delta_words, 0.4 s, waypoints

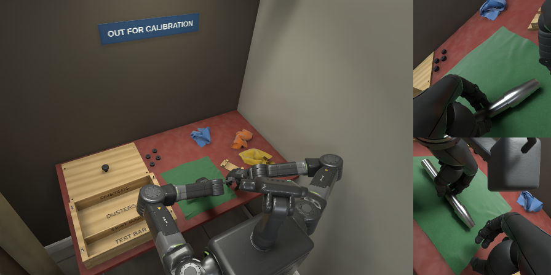R 233 1123 810, 1 100 0, -76 0 65, 22, tips 15 28 125, 24 65 125, 6 65 125, -10 40 66, -22 39 59. L 85 1151 780, 0 100 1, 49 1 -87, 15, tips 13 -31 124, 23 -61 125, 5 -61 125, -10 -43 56, -22 -42 51. Base. Camera 2026, 6 69 72, 100 -9 0

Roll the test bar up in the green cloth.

R right 0 tipaway 0 close 1t500500500i500500500m500500500r500500500l500500500 L right 0 tipaway 0 close 15t504473489i498516493m500513494r500500500l501501501 B500500500
